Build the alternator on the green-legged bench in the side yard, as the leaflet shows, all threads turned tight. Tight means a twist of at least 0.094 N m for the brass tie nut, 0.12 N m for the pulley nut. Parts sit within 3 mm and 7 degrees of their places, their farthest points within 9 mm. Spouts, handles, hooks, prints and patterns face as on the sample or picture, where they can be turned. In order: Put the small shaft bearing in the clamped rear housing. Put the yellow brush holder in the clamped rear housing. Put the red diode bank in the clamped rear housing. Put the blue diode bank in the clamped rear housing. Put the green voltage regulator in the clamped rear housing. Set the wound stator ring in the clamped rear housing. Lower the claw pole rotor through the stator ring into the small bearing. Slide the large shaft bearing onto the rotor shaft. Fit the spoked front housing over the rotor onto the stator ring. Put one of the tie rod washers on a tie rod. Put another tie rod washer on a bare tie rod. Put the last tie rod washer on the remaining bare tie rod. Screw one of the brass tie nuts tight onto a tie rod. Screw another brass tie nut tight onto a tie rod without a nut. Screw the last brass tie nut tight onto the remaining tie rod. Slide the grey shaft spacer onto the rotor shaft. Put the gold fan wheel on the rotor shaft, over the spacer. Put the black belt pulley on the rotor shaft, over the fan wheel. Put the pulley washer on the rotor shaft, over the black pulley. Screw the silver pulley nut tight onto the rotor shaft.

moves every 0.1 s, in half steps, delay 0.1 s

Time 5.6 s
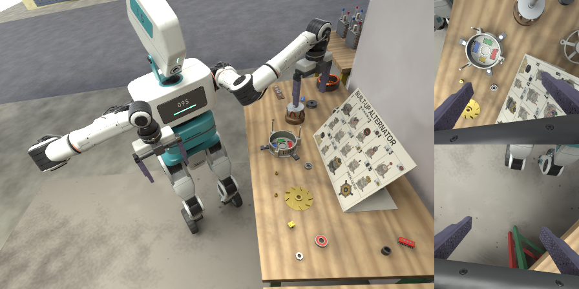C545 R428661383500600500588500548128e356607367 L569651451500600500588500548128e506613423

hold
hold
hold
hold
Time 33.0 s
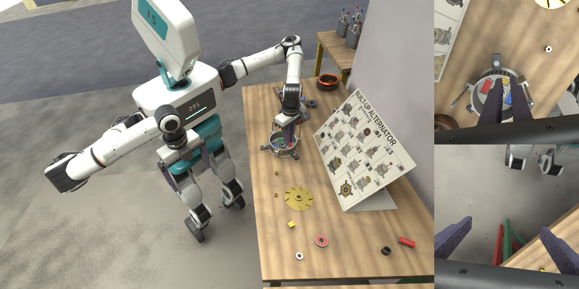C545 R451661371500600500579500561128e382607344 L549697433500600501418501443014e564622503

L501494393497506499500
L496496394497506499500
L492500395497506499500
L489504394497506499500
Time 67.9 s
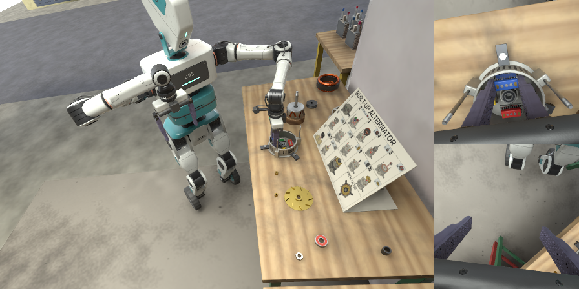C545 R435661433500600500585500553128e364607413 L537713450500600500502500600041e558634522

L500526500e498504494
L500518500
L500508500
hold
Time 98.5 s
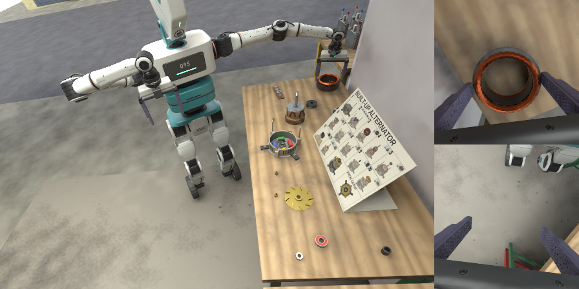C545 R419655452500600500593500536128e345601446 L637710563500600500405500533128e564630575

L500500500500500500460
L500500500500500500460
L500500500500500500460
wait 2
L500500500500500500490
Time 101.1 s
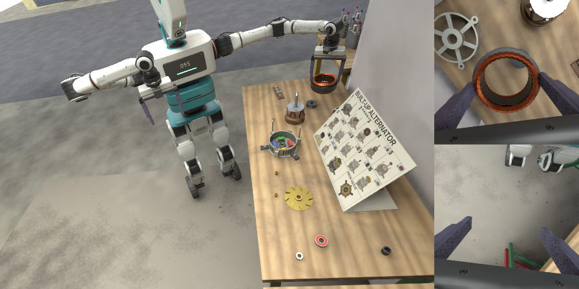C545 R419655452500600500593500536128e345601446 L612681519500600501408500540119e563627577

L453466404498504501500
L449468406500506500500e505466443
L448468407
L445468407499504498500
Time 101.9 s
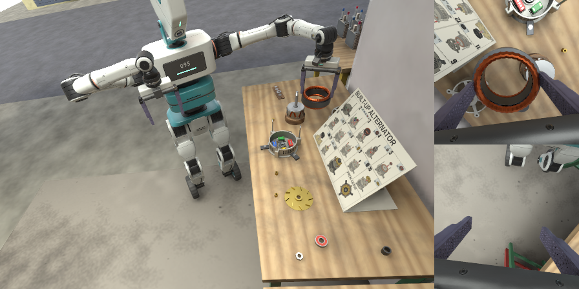C545 R419655452500600500593500536128e345601446 L588671478500600500411500546119e565616550

L423478424499506498500
L417482430500506500500
L412486434e480480446
L408492441498504501500e481482450
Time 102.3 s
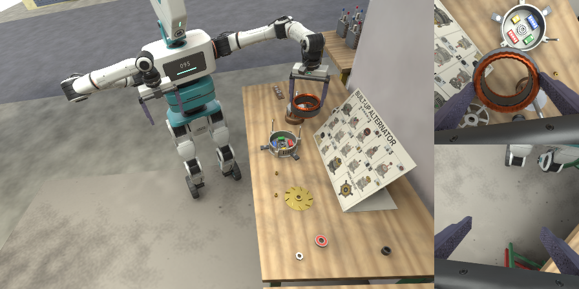C545 R419655452500600500593500536128e345601446 L573669464500600500413500549119e562612537

L406496450e482488455
L410510459500504500500e483496461
L418524468500504500500e487502466
L450544483500504500500e495512482
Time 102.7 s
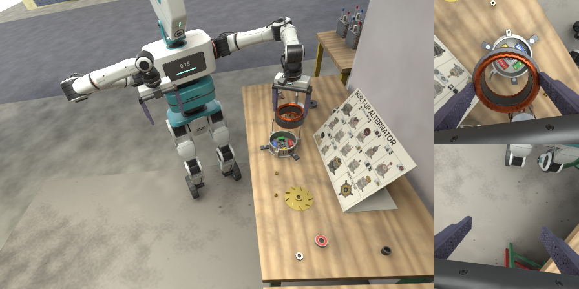C545 R419655452500600500593500536128e345601446 L551671451500600500414500551119e558610526

L481560496e503524493
L499568503e506526501
L501566502e504524499
L500556500e503524498
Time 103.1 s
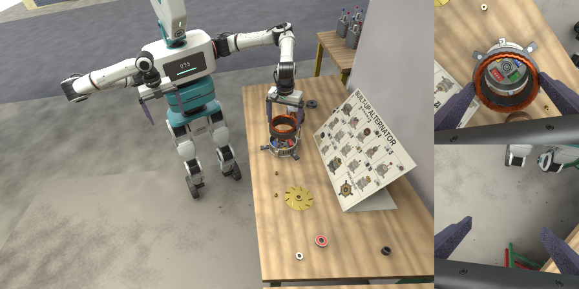C545 R419655452500600500593500536128e345601446 L546686449500600500415500552119e558614524

L498542501e502514499
L499520503
hold
hold
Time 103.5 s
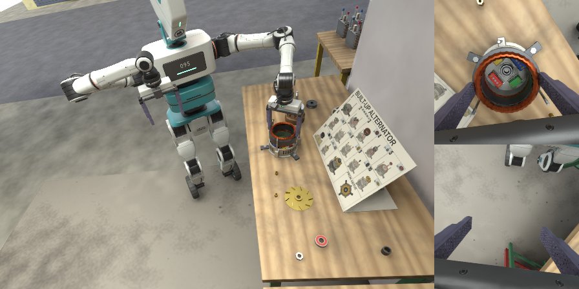C545 R419655452500600500593500536128e345601446 L546695449500600500415500552119e558618523

hold
L500492500
L500496500
L498500501
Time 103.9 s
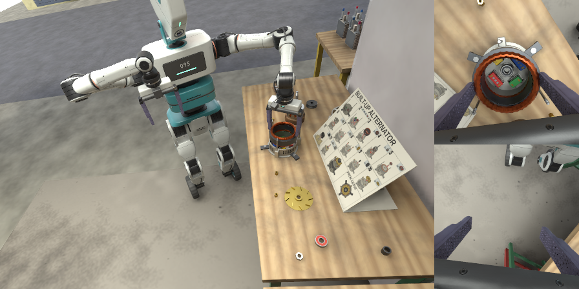C545 R419655452500600500593500536128e345601446 L546695449500600500415500552119e558618523

L498504501
L500506500
L500510500
L498514501
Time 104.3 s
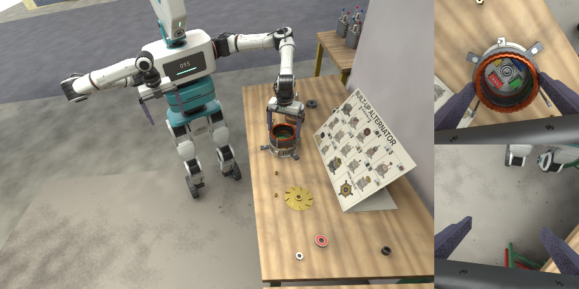C545 R419655452500600500593500536128e345601446 L547697449500600500415500552119e558619523

L498516501
L500518500
L500524500
L500526500
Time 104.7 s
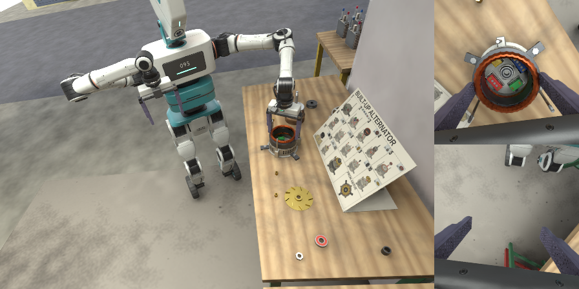C545 R419655453500600500593500536128e345601446 L546701450500600500415500552119e558621523

L500524500
L500526500
hold
hold
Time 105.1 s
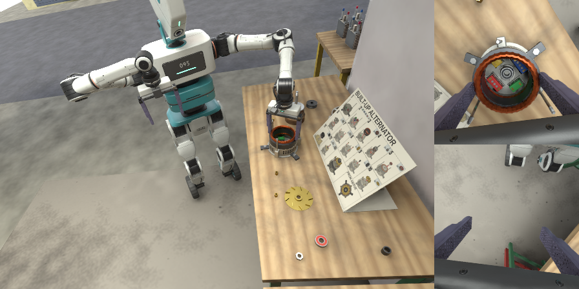C545 R419655453500600500593500536128e345601446 L546701449501600500414501552119e558621522

L501516502
L500508500
L500500500
L500496500
L500492500
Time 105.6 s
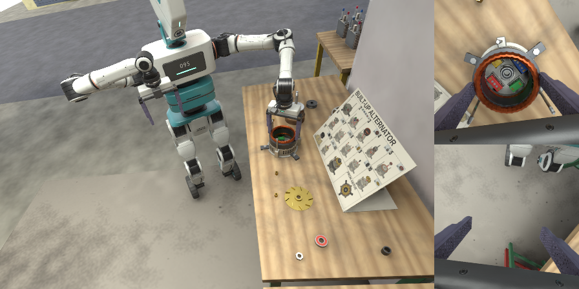C545 R419655452500600500593500536128e345601446 L546701449501600500414501552119e558621523

hold
L500490500
hold
hold
L500498500500500500510
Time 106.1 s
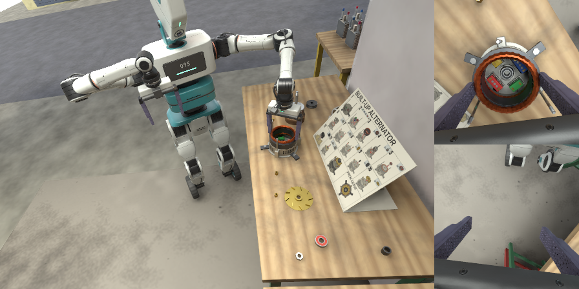C545 R419655452500600500593500536128e345601446 L546701449500600500415500552119e559621523

L500498500500500500508
hold
hold
L498492504
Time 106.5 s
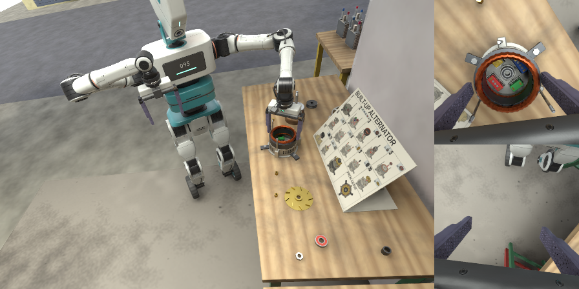C545 R419655452500600500593500536128e345601446 L547700449500600500415500552127e558621523

L496468508
L488454522
L476452550
L472456574
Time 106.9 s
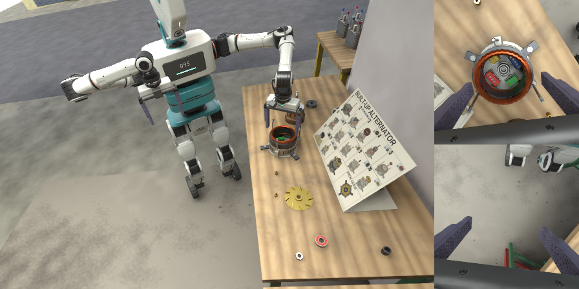C545 R419655452500600500593500536128e345601446 L544693453500600500415500552127e559619525

L479456584e520482573
L497456586
L522456584
L547460577
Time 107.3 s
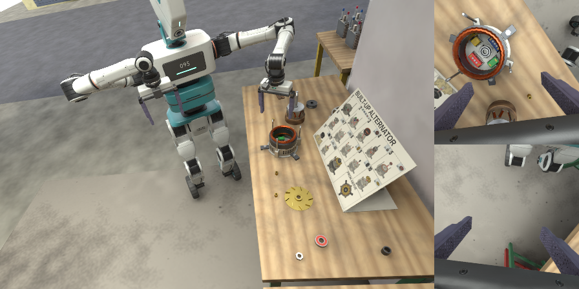C545 R419655452500600500593500536128e345601446 L541684469501600499415501552127e564615541

L564464568
L573466559501500502460
L579468553501500502460
L582474554502500499460
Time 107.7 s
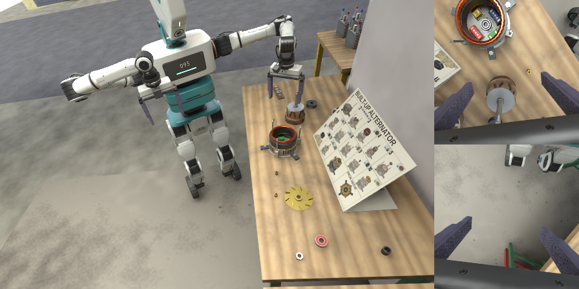C545 R419655452500600500593500536128e345601446 L556675485500600499415500552127e565618558

L578480556502500499460
L562494553502500499460
L538510539502500499460
L517514522502500499460
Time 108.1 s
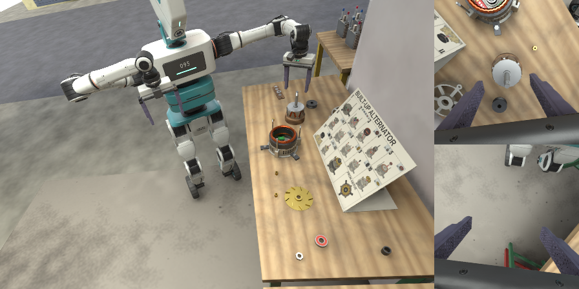C545 R419655452500600500593500536128e345601446 L571672497499600499415500552075e565622569

L506508508502498499474
hold
hold
hold
hold
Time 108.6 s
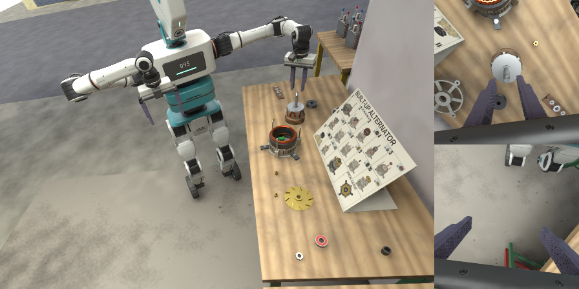C545 R419655452500600500593500536128e345601446 L573673499500600500414500552038e564624571

L500524500
L500548500
L501562502
L503566501
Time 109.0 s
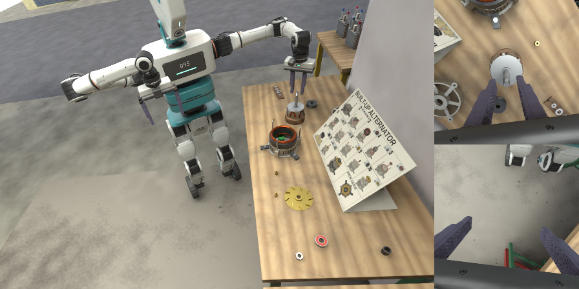C545 R419655452500600500593500536128e345601446 L573680499500600500414500552038e564625572

L500568500
L499564498
L500548500
L500530500
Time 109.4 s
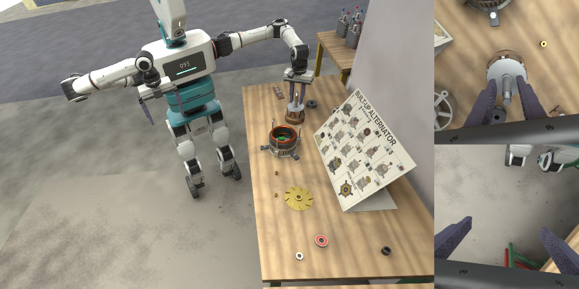C545 R419655452500600500593500536128e345601446 L573695499500600501414500552038e564627573

L500514500
hold
hold
L500500500500502500462
hold
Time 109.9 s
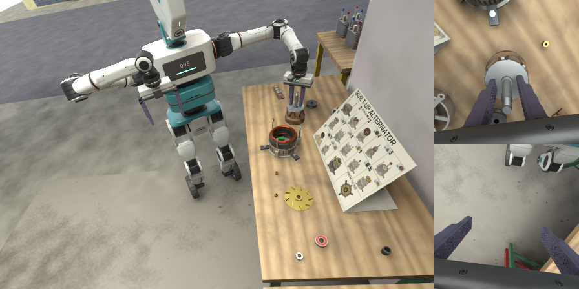C545 R419655452500600500593500536128e345601446 L573697499500600500414500552038e564627573

hold
hold
hold
hold
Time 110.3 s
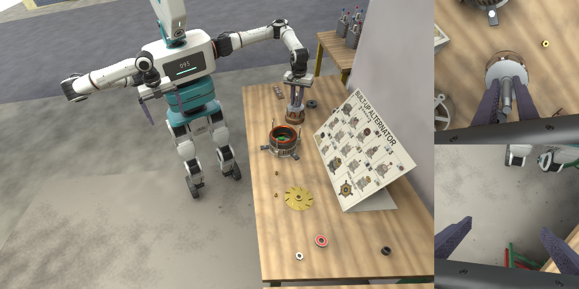C545 R419655452500600500593500536128e345601446 L573698499500600500415500552025e564627573

hold
hold
L500474500
L499448498
L496420486
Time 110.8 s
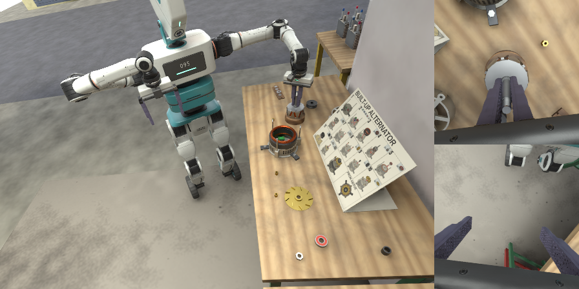C545 R419655452500600500593500536128e345601446 L573697499500600500415500552015e564627573

L489396476e501476480
L477398458e505464461
L468408442
L462420432
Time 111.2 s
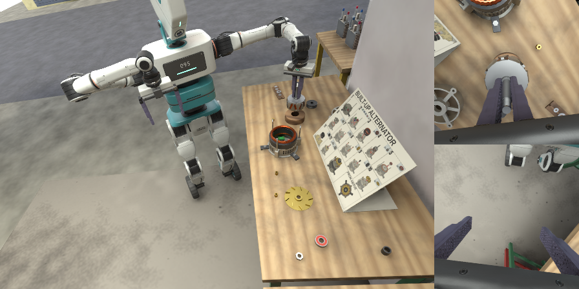C545 R419655452500600500593500536128e345601446 L571682496499600501415499552015e565623568

L460422426
L457430425
L457436425
L455442422
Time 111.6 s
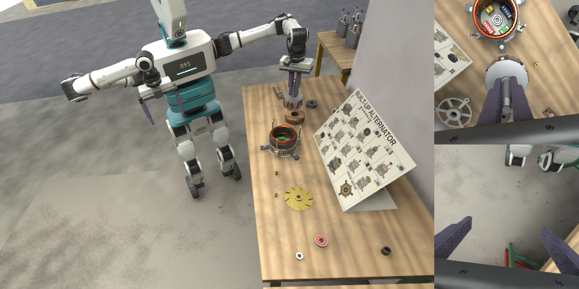C545 R419655452500600500593500536128e345601446 L562666479500600501415499552015e565614552

L453450419
L450470415e472470422
L454492417e470480426
L465524437e478496445
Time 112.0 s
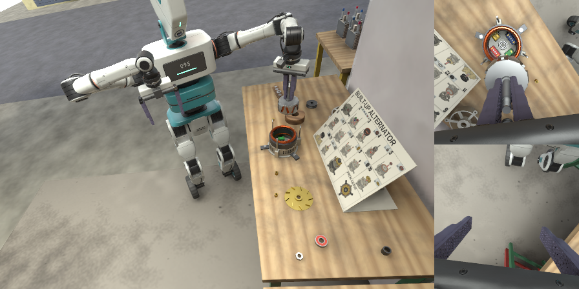C545 R419655452500600500593500536128e345601446 L552659460500600501415499552015e560607533

L477552458e489514466
L489562481e500524486
L495558496e505524497
L499546503e506518506
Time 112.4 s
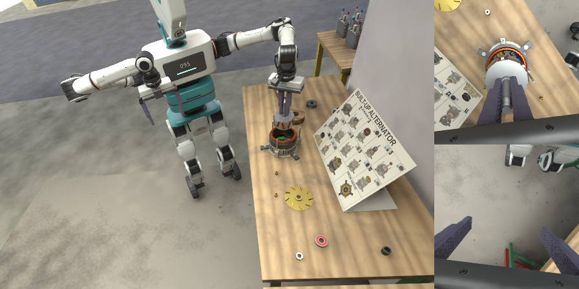C545 R419655452500600500593500536128e345601446 L546670449500600500415500552015e557610524

L501532504e505514504
L499510503e502506503
Le500500500
hold
